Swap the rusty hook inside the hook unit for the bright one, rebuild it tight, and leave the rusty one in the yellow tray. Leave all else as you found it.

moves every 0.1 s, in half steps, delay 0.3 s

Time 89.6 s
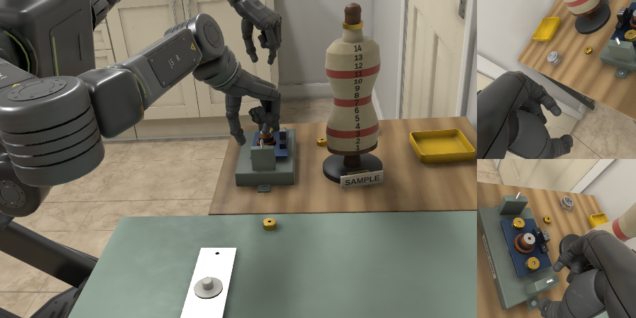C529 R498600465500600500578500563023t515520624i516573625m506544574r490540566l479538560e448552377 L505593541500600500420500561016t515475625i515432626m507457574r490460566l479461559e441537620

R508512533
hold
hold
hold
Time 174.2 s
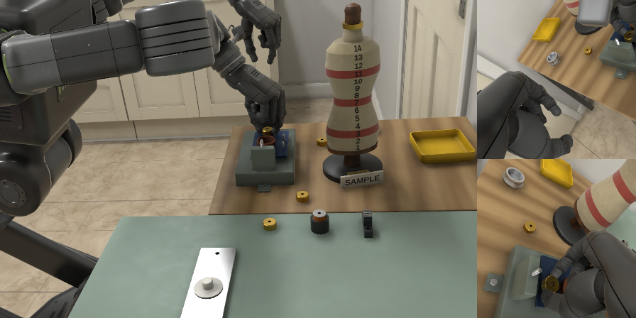C529 R503612489500600500597500478008t516530624i515562626m506544571r490540562l479539556e471544415 L505593542500600500421500561016t515475624i515432625m507456574r490460566l478461559e442549621

R497498498502404501500t499507498i501491498m500500499r500500499l500500499e475494449
R498498499503436499500t499500500i500499500m500500501r500500501l500500501
R498498499502470501500t500498500i500500499m500500502
R499498497502498501500t500498500i500501499
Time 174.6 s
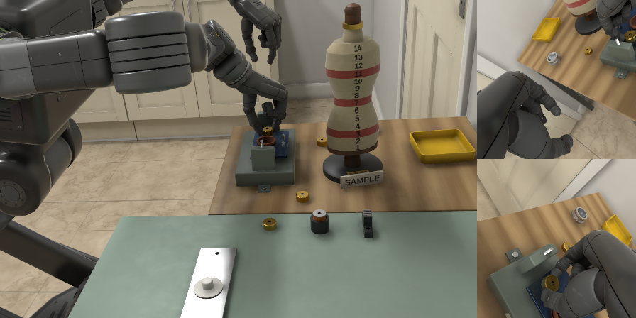C529 R503612489500600499584501553007t516531624i515563626m507544567r490540559l479540553e465543400 L505593542500600500421500561016t515475624i515432625m507456574r490460566l478461559e442549621

R497500498500528500500t500498500i500501500r500500501
R497500498500566500500t500497500i500502500
R498498499500596500500t500499500
R500496500500618500500
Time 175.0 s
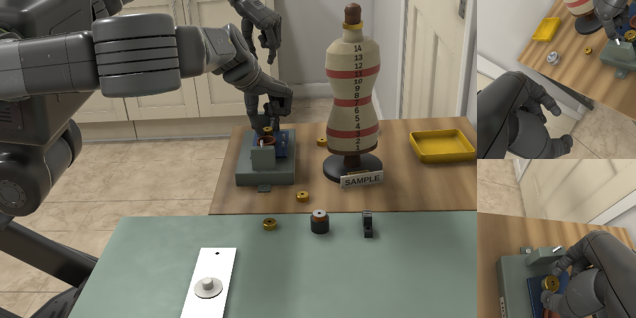C529 R503612489500600500574500567011t516529624i515565625m507544569r490540560l478540554e464542399 L505593542500600500421500561016t515475624i515432625m507456574r490460566l478461559e442549621

R500496500501626498500
R500496500499630497500m500500502r500500502l501500502e536512612
R498498499498630499500t499500500m500499503l501499502
R498498499497630501500t499499500m500499504r500500502l501499503e523512615
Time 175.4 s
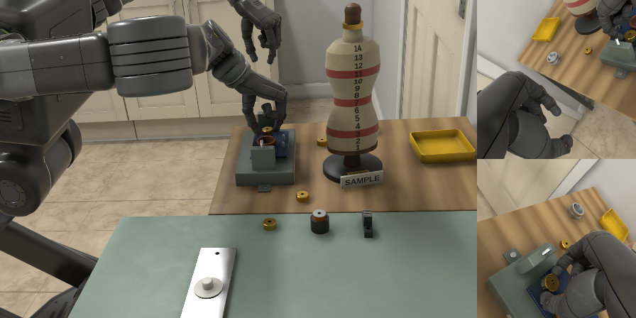C529 R503612489499600500599501512013t516527624i515567626m507544569r490540561l478540555e470546411 L505593542500600500421500561016t515475624i515432625m507456574r490460566l478461559e442549621

R497498498499620502500t499503500i500496500m499500504r500500504l500500504e513496604
R497498498497588501500t499505500i500494500l500500503
R497496498498550499500t500505500
R497498498500520500500t500499500i500494500
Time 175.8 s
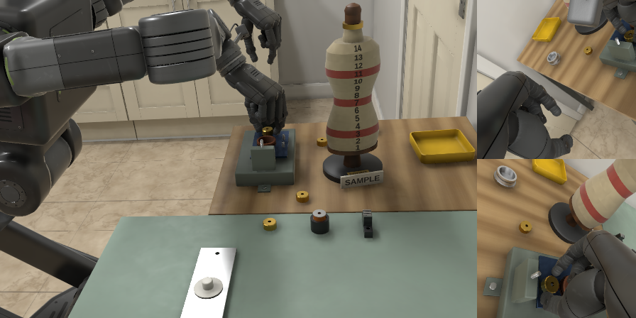C529 R504613489500600501576500435013t515527624i515567626m507543572r490540563l479539557e474547431 L505593542500600500421500561016t515475624i515432625m507456574r490460566l478461559e442549621

Rt501504499i501494498
Rt502510497i502490496m500500497r500501498l500501498
Rt502517495i502486495r500500497l501500497
R497498501l501500497
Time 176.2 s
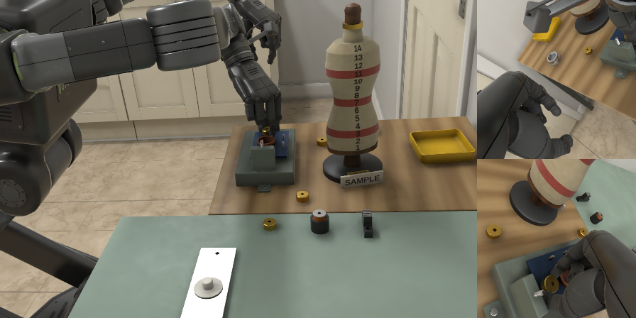C529 R503612489500600500551500414010t514528625i515563626m506544574r490540566l479539560e474547436 L505593542500600500421500561016t515475624i515432625m507456574r490460566l478461559e442549621

Rt502515496m500500497r500500497l501500497
R498498499500498500500m500500497r500500497
R498498499500490500500m500500497l500500498
R498498499500476500500m500500497r500500497l500500498e497482489
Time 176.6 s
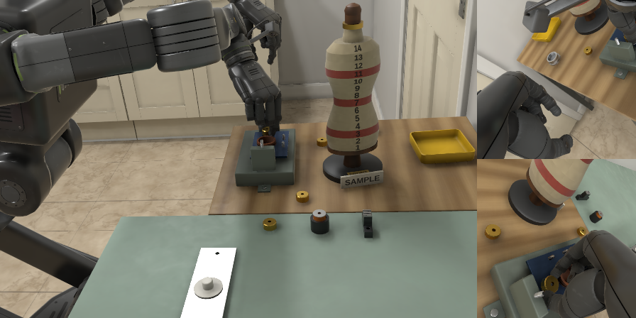C529 R503612489500600500551500414008t514530624i515562625m506544572r490540563l479539557e474547436 L505593542500600500421500561016t515475624i515432625m507456574r490460566l478461559e442549621

R498498499500438500500
R499498497500400500500m500500497r500501497l500501498
R499498497502376501500e484470405
R498498499502372501500m500500497l500501498
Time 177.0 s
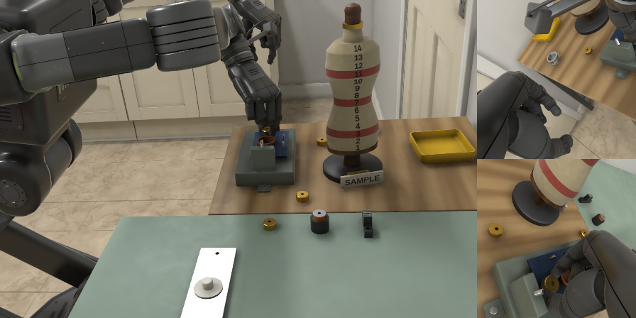C529 R503612489500600500560500420008t515530624i515562626m506544568r491540560l479539554e474545433 L505593542500600500421500561016t515475624i515432625m507456574r490460566l478461559e442549621

R498498499503370499500m500500497r499501499e469480394
R498498499501374498500
R497498498501382498500
R496498500502390501500t500513496m500501499r500501499l500501500
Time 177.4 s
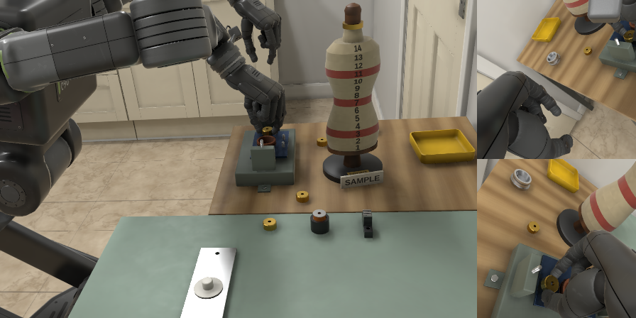C529 R503612489499600500599501484008t516530624i515562626m506544565r491541557l479540552e470540415 L505593541500600500421500561016t515475624i515432625m507456574r490460566l478461559e442549621

R496498500502414501500t500506498i501493498e479492459
R498498499502444501500t500499500i500499500m500500501r500499500l500499500
Rt500498500i500500499m500499501r500499501l500499500
R498498499502502501500t500498500i500501500
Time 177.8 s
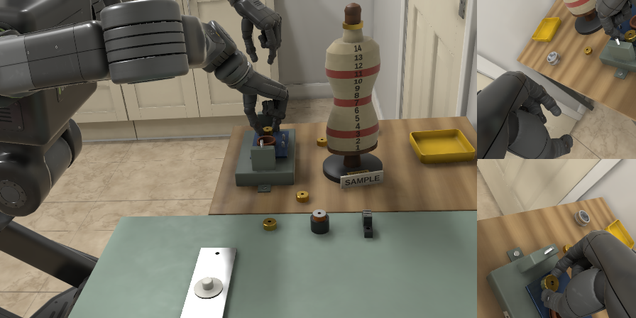C529 R503612489500600499583500556008t516531624i515563626m506545563r490542557l478541551e465539401 L505593542500600500421500561016t515475624i515432625m507456574r490460566l478461559e442549621

R497500498500540500500t500498500i500501500e508528505
R497498498500580500500t500497500i500502500e520548524
R497498501500612500500t500498500
R500496500501626498500t500499500
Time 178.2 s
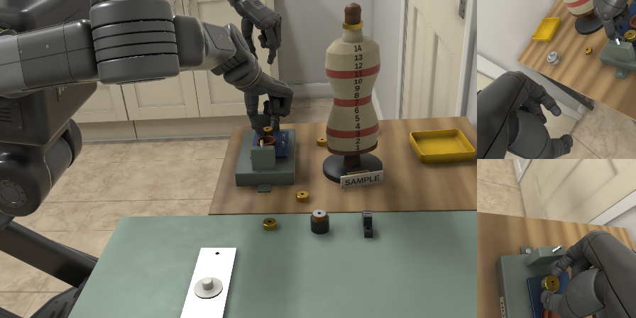C529 R503612489500600500574500567011t516529624i515565626m506544564r490541557l478540552e464540400 L505593542500600500421500561016t515475624i515432625m507456574r490460566l478461559e442549621

R500496500498630499500e540510607
R498498499498630499500m500501504r500500503l501500502
R498498499498628499500t499500500m500499504r500499504l501499505e527518616
R497500498497630501500m500498505e518506615
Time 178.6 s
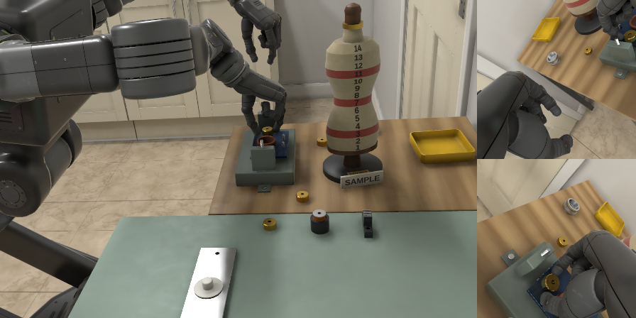C529 R503612489500600501600500503014t516527624i515567626m506544564r490541557l478540552e471546413 L505593542500600500421500561016t515475624i515432625m507456574r490460566l478461559e442549621

R498496499497608501500t499504500i500494500m500499508r500500506l500499506e509488595
R498496499497574501500
Rt500504500i501494499e501510524
R497498498500502500500t501500500
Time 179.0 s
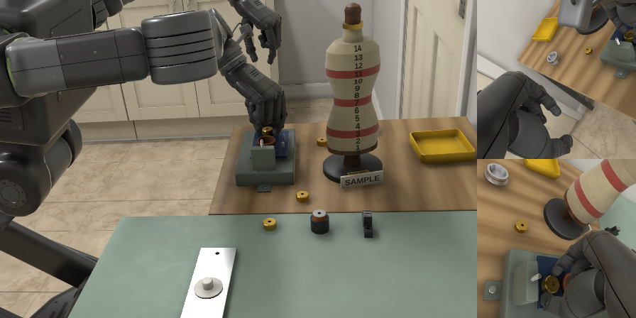C529 R503613489500600501570501429013t515527624i515567626m506543568r490540561l479539556e474547432 L505593542500600500421500561016t515475624i515432625m507456574r490460566l478461559e442549621

R497498498500464500500t501506499i501492498m500501499l501500499
R498498499500420500500t502512497i502488497m500500497r500500497l501500497
R498498499500388500500t501514496i502485495
R498498499502372501500m500500497r500500497l501500497
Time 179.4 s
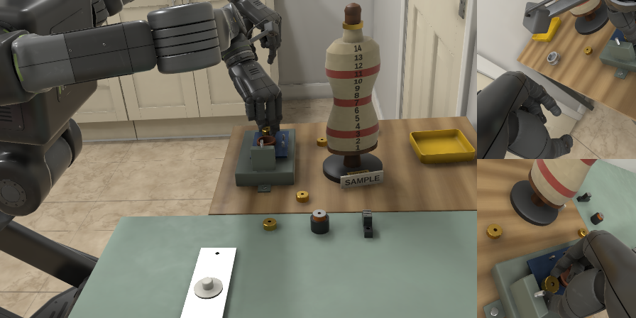C529 R503612489500600500555500416010t515528624i516563626m506543574r490540566l478539560e474548434 L505593542500600500421500561016t515475624i515432625m507456574r490460566l478461559e442549621

R497498498502372501500t500514496i502485495m500500497r500500497l501500497e474486390
R497498498503370499500m500500497e466486392
R497498498501374498500m500500497r500500497l500500498
R497498498502382501500m500500497r500500497l500500498
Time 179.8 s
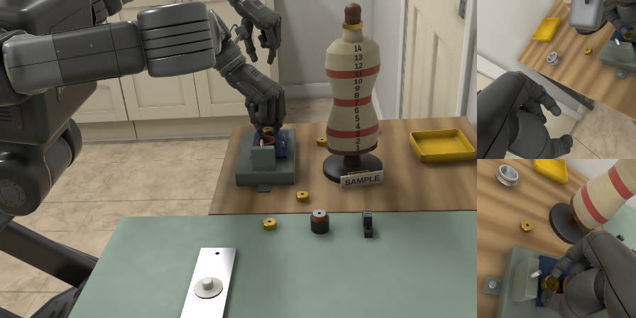C529 R504612489499600500596501472008t516530624i515562625m506544571r490540562l479539556e471545417 L505593542500600500421500561016t515475624i515432625m507456574r490460566l478461559e442549621

R497498498502396501500t500510497i502489497m500500498r500500498e472496443
R497498498502428501500t500502499i501496499m500500501r500500501l500500501
R497498498503460499500t500499500i500500499m500500502
R497498498502492501500t500498500i500501499
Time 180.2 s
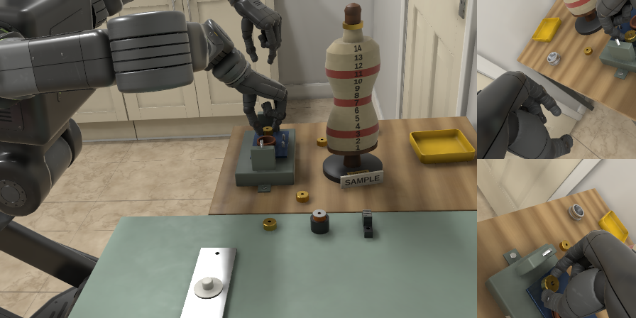C529 R503612489500600499587501549007t516531624i515563626m507544567r490540559l479539553e465543401 L505593542500600500421500561016t515475624i515432625m507456574r490460566l478461559e442549621

R498498499502518501500t500497500
R498498499500556500500t500497500i500501500
R498498499500588500500t500499500
R498498499500612500500
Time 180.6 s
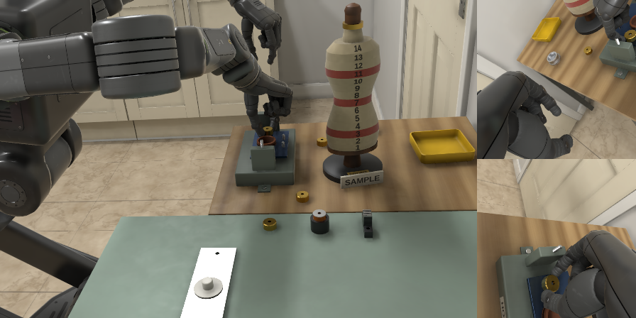C529 R503612489500600500573500568010t516529624i515565625m507544569r491540560l479539555e464543399 L505593542500600500421500561016t515475624i515432625m507456574r490460566l478461559e442549621

R500498500500624500500
R500498500498630499500e538512609
R498498499498632499500m500500501r500500501l501500501
R498496499498630499500i500501500m500500502r500500502l500500502e525518615
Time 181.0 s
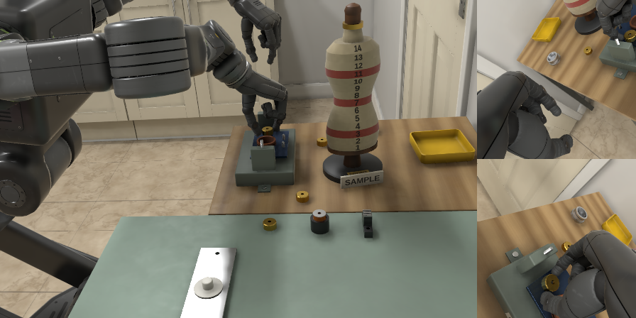C529 R503612489499600500598501519012t516527624i515566625m507544569r491540560l479539555e469546409 L505593542500600500421500561016t515475624i515432625m507456574r490460566l478461559e442549621

R497498498497628501500t499501500i500498500m500500506r500500506l500500505e516498611
R497498498497598501500t499504500i500495500
R498496499498560499500
R498496499500520500500t500501500i500495500
